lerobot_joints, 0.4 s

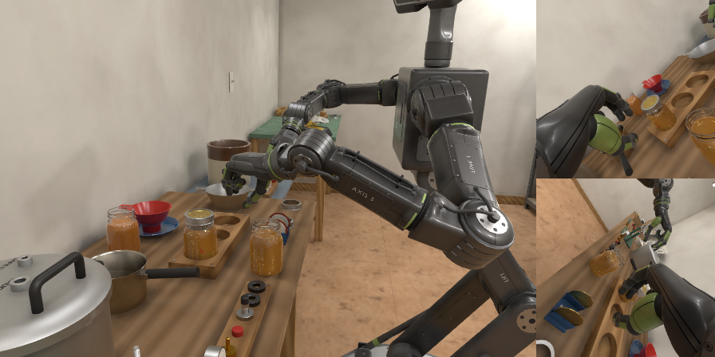R joints 84 37 -96 115 79 -30 -22, 419 37 183, 33 25 -91, -13 97 23, 30, tips 15 24 125, 24 69 125, 7 69 125, -10 40 66, -21 39 60. L joints -12 55 29 116 88 -54 -24, 443 363 227, 41 -24 -88, -77 43 -47, 28, tips 15 -25 125, 24 -69 125, 6 -69 125, -10 -40 66, -22 -39 60. Torso joints 428. Base. Camera 231 1159 500, 18 -94 -27, -98 -19 1
{"right_j1.pos": 84.4, "right_j2.pos": 37.1, "right_j3.pos": -96.0, "right_j4.pos": 114.9, "right_j5.pos": 78.8, "right_j6.pos": -29.6, "right_j7.pos": -21.9, "right_grip.pos": 32, "right_thumb_x.pos": 15.0, "right_thumb_y.pos": 24.0, "right_thumb_z.pos": 124.5, "right_index_x.pos": 23.7, "right_index_y.pos": 69.5, "right_index_z.pos": 125.4, "right_middle_x.pos": 6.5, "right_middle_y.pos": 69.4, "right_middle_z.pos": 125.5, "right_ring_x.pos": -9.9, "right_ring_y.pos": 40.1, "right_ring_z.pos": 65.9, "right_little_x.pos": -21.0, "right_little_y.pos": 39.1, "right_little_z.pos": 59.7, "left_j1.pos": -12.0, "left_j2.pos": 55.0, "left_j3.pos": 28.6, "left_j4.pos": 116.5, "left_j5.pos": 87.7, "left_j6.pos": -54.5, "left_j7.pos": -24.1, "left_grip.pos": 29, "left_thumb_x.pos": 15.0, "left_thumb_y.pos": -25.5, "left_thumb_z.pos": 124.5, "left_index_x.pos": 24.2, "left_index_y.pos": -68.6, "left_index_z.pos": 125.4, "left_middle_x.pos": 5.7, "left_middle_y.pos": -68.5, "left_middle_z.pos": 124.8, "left_ring_x.pos": -9.8, "left_ring_y.pos": -39.9, "left_ring_z.pos": 66.2, "left_little_x.pos": -21.6, "left_little_y.pos": -39.3, "left_little_z.pos": 59.7, "t1.pos": 428.4, "forward.pos": 0.0, "left.pos": 0.0, "turn_left.pos": 0.0}

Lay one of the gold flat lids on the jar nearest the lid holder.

{"right_j1.pos": 85.9, "right_j2.pos": 29.2, "right_j3.pos": -98.9, "right_j4.pos": 111.1, "right_j5.pos": 76.9, "right_j6.pos": -42.1, "right_j7.pos": -8.1, "right_grip.pos": 32, "right_thumb_x.pos": 15.1, "right_thumb_y.pos": 24.1, "right_thumb_z.pos": 124.5, "right_index_x.pos": 23.0, "right_index_y.pos": 69.5, "right_index_z.pos": 125.6, "right_middle_x.pos": 6.6, "right_middle_y.pos": 69.4, "right_middle_z.pos": 125.5, "right_ring_x.pos": -9.9, "right_ring_y.pos": 40.1, "right_ring_z.pos": 65.6, "right_little_x.pos": -20.7, "right_little_y.pos": 39.1, "right_little_z.pos": 59.7, "left_j1.pos": -12.1, "left_j2.pos": 55.0, "left_j3.pos": 28.6, "left_j4.pos": 116.6, "left_j5.pos": 87.6, "left_j6.pos": -54.5, "left_j7.pos": -24.0, "left_grip.pos": 30, "left_thumb_x.pos": 15.0, "left_thumb_y.pos": -24.8, "left_thumb_z.pos": 124.5, "left_index_x.pos": 24.1, "left_index_y.pos": -68.6, "left_index_z.pos": 125.4, "left_middle_x.pos": 5.7, "left_middle_y.pos": -68.6, "left_middle_z.pos": 124.7, "left_ring_x.pos": -9.8, "left_ring_y.pos": -40.0, "left_ring_z.pos": 65.6, "left_little_x.pos": -21.4, "left_little_y.pos": -39.4, "left_little_z.pos": 59.7, "t1.pos": 428.1, "forward.pos": 0.0, "left.pos": 0.0, "turn_left.pos": 0.0}
